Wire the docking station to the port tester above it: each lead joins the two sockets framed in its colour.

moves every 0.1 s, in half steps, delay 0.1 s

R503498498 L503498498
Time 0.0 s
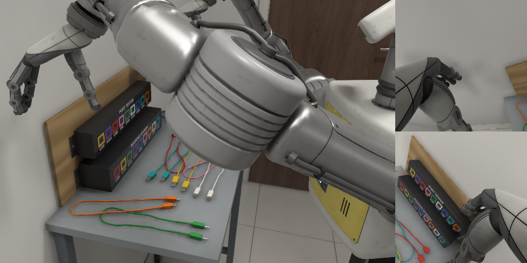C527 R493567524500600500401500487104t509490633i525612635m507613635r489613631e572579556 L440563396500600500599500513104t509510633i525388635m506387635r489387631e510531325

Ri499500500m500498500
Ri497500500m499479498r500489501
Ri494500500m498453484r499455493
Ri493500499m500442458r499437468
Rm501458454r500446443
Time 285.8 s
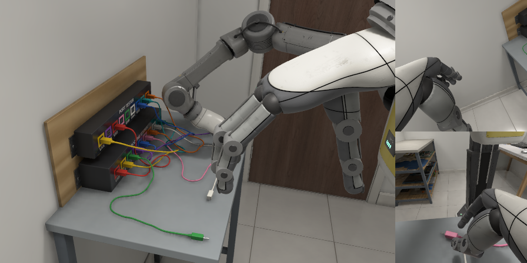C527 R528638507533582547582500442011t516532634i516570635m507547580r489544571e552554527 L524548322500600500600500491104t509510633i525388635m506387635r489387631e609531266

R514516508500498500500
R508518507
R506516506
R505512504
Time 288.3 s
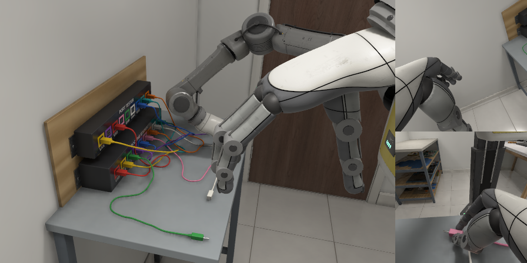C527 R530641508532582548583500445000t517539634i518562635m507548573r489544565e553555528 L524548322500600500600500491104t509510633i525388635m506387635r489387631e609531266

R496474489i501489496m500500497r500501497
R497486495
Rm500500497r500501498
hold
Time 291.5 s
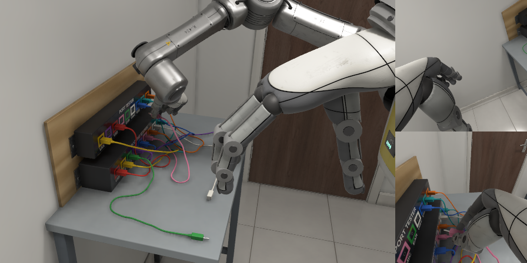C527 R474606481454582533555497584000t517540633i517562635m507549567r489547560e542528488 L524548322500600500600500491104t509510633i525388635m506387635r489387631e609531266

R461516497498466501500t503525490
R468522504498472501500t503525489
R471522510498478501500t503525489
R476516511t503525489
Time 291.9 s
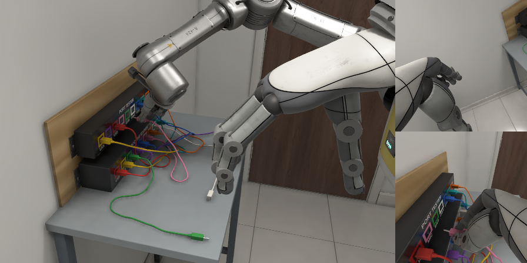C527 R464608479447582521533497594000t517540634i517562635m507549567r489547560e542529489 L524548322500600500600500491104t509510633i525388635m506387635r489387631e609531266

R478508510501496502500t503525489
R485502506501498502500t502522491i504478490
R493500504t501513496i503486495
R499498503t501509497i501489496
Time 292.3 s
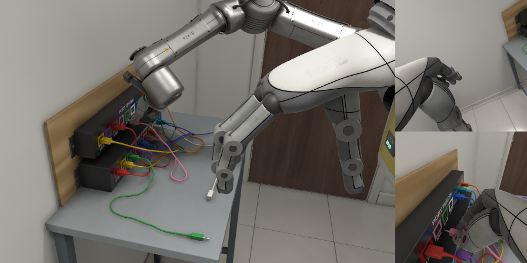C527 R459611480446582518528497596000t517540633i518562635m507549567r489547560e541532489 L524548322500600500600500491104t509510633i525388635m506387635r489387631e609531266

Rt500510497
Rt501511496
Rt501511496
R501500502
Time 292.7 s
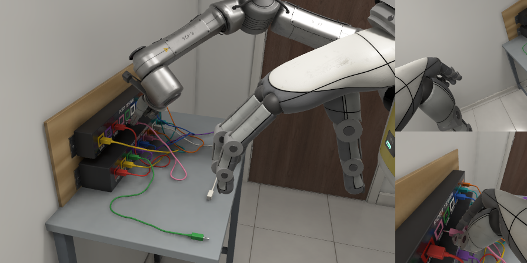C527 R459611480446582518528497596000t517539634i518562635m507549567r489547560e541532489 L524548322500600500600500491104t509510633i525388635m506387635r489387631e609531266

R498500504498502501500
R494500506
R492498507498502501500
R491498505
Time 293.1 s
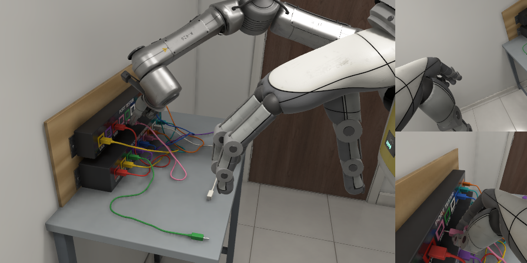C527 R458611481445582518528498596000t517539634i518562635m507549567r489547560e541532489 L524548322500600500600500491104t509510633i525388635m506387635r489387631e609531266

R491498505
R493498504
hold
hold
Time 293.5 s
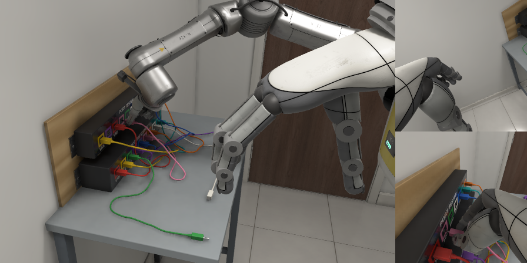C527 R456611481446582518529498596000t517539634i518562635m507549567r489547560e540534488 L524548322500600500600500491104t509510633i525388635m506387635r489387631e609531266

Rt502514495i502487495
Rt501511497i501489497
Rt502516495i502484494m500500501
Rt503525490i504475489
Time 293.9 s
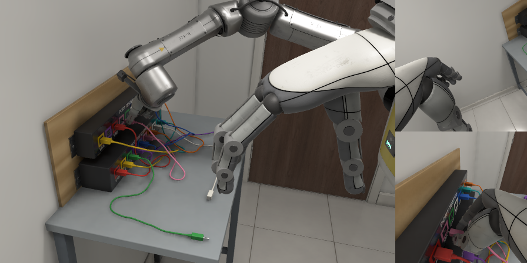C527 R456611481445582518529498596000t517539634i518562635m507549567r489547560e540534488 L524548322500600500600500491104t509510633i525388635m506387635r489387631e609531266

R499498503t504531485i506470484
R491500505t504535483i507466481
R483502507t505537480i507463477
R481502506t505537480
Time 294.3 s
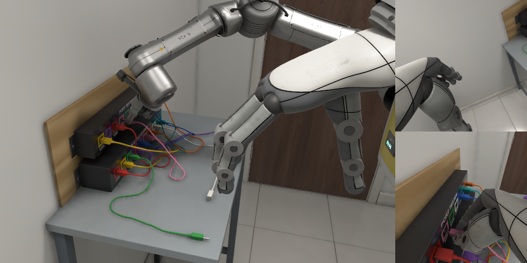C527 R455611481446582518529498596000t517540633i518562635m507549568r489547560e540534488 L524548322500600500600500491104t509510633i525388635m506387635r489387631e609531266

R486502503t505537480i508463478
R488504507t505537480
R487506510t504536481
R485504511t505537480i508463478m500500499
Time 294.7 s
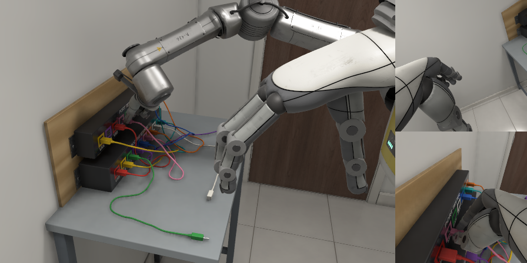C527 R454611481446582518529498596000t517541633i517562635m507549568r489547560e540536487 L524548322500600500600500491104t509510633i525388635m506387635r489387631e609531266

Rt505537480
R488502507t505537480
R486502508t505537480
Rt505537480
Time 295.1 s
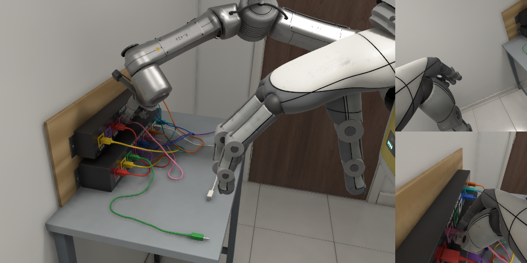C527 R453611482446582518529498596000t517541633i517562635m507549567r489547560e539536487 L524548322500600500600500491104t509510633i525388635m506387635r489387631e608531266

Rt505537480
Rt505537480
Rt505537480
R490502506t505537480
R499502503t505537480
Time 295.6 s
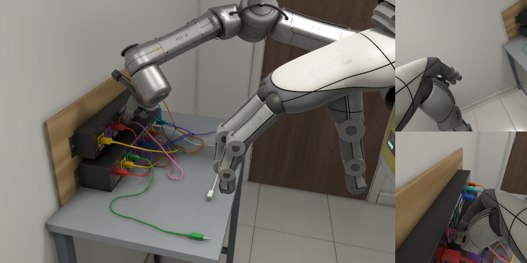C527 R453611482446582518529498596000t517541633i517562635m507549567r489547560e539537487 L524548322500600500600500491104t509510633i525388635m506387635r489387631e608531266

R510500501t505537480
R510500501t505537480
R509500499499500498500t505537480
Rt505537480
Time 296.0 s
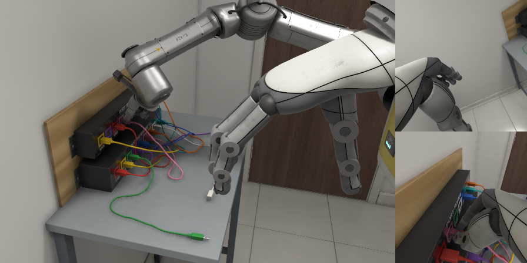C527 R453611482445582518529498596000t517541633i517562635m507549567r489547560e540535487 L523548322500600500600500491104t509510633i525388635m506387635r489387631e608531266

Rt505537480
Rt503529486i505471485
R503500501t501510496i502490496
R501498502t500499500i499500500
R507494500i499500500
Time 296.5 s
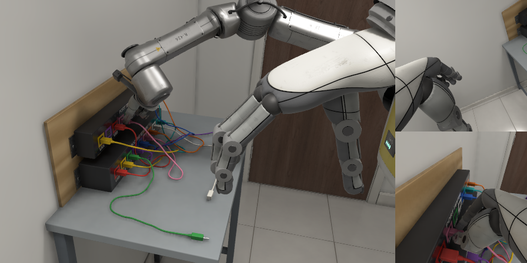C527 R453611482446582518529499596000t517540633i518562635m507549567r489547560e540535487 L524548322500600500600500491104t509510633i525388635m506387635r489387631e609531266

R515490498i499500500
R520480495t500500499i500500499
R527472494500496500500t500499499i500501499
R535472489500490500500t499494500i500505500m500500502r500499502e516462512
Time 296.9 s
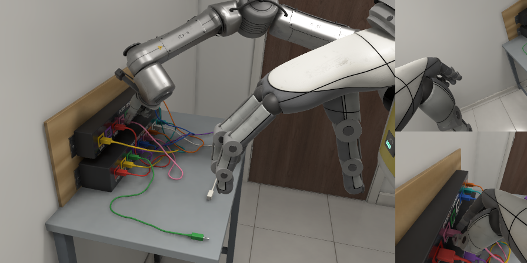C527 R455610481446582518529498596001t517539633i517564635m507549567r489547560e541533488 L524548322500600500600500491104t509510633i525388635m506387635r489387631e609531266

R544478484500484500500t499493501m500497504r500498505
R551486480500476500500m500500506r500497507
R555496475498468501500i499502500m500498506r500498507
R560504475497464499500m500500507r500499506
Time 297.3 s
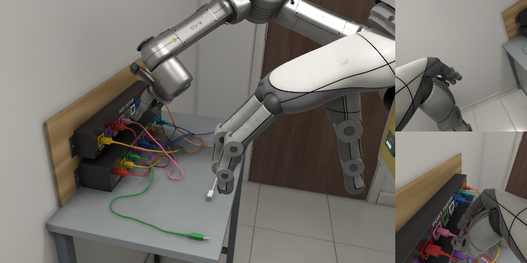C527 R463605477444582512518498598009t516533634i517569635m507547571r489544565e545524492 L524548322500600500600500491104t509510633i525388635m506387635r489387631e609531266

R559506473499462498500
R559510473500462500500m500501504
R559514473500462500500
R557516474499462498500m500501502
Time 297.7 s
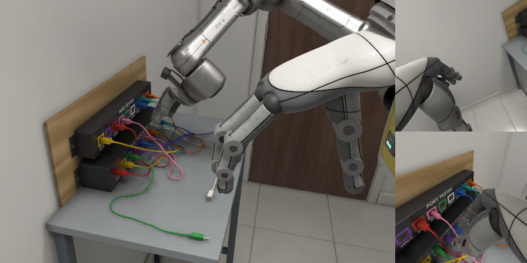C527 R475607471443582496491499600010t516532634i516570635m507546578r489543571e551517500 L524548322500600500600500491104t509510633i525388635m506387635r489387631e609531266

R554516474499464498500
R554518474499464498500e514490517
R555520475500462500500e513490515
R555522475500462500500
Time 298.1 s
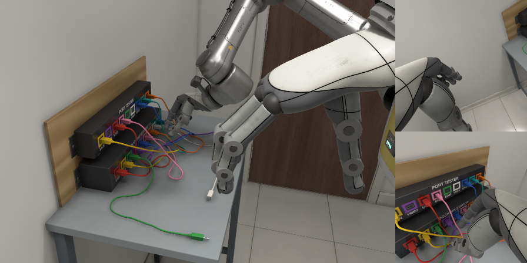C527 R486610464446582481465499594011t515532634i516570635m507547580r489543571e554514504 L524548322500600500600500491104t509510633i525388635m506387635r489387631e609531266

R554522474497462499500
R552524475497462499500
R549524477500462500500
R544526477500464500500
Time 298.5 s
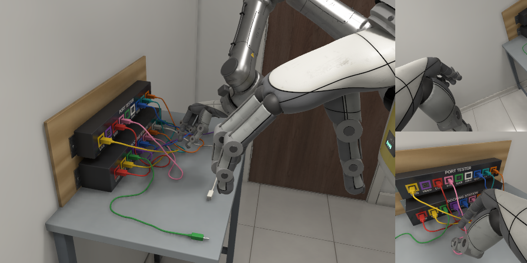C527 R497615458453582466441500580011t515532634i516570635m507547580r489543571e557514509 L524548322500600500600500491104t509510633i525388635m506387635r489387631e609531266

R542528476500464500500
R538528478497462499500e502516520
R535530480497462499500
R530532480500462500500
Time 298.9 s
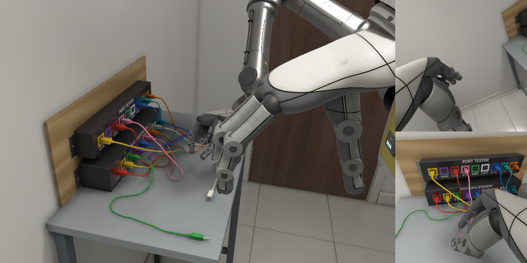C527 R506621452464582455422500562011t515532634i516570635m507547580r489543571e557517513 L524548322500600500600500491104t509510633i525388635m506387635r489387631e609531266

R527534482500462500500e499538535
R527530482498466501500e503546545
R532528484497470499500e504552544
R535524485500478500500e502552540
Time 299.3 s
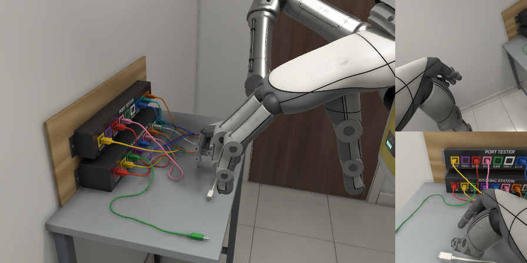C527 R512628448477582447408500539011t515532634i516570635m507547580r489543571e557523520 L524548322500600500600500491104t509510633i525388635m506387635r489387631e609531266

R532522488500486500500e501552534
R521522493e499548526
R510522497e496540516
R500516500
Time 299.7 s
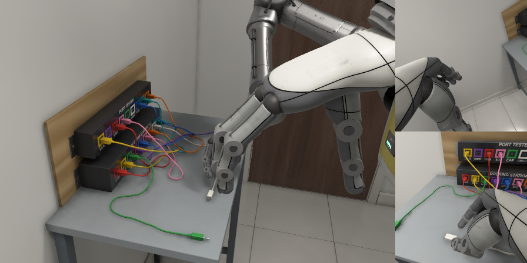C527 R518633445484582445404500529011t515532634i516570635m507547580r489543571e557533526 L524548322500600500600500491104t509510633i525388635m506387635r489387631e609531266

R497512502
R497506502
hold
hold
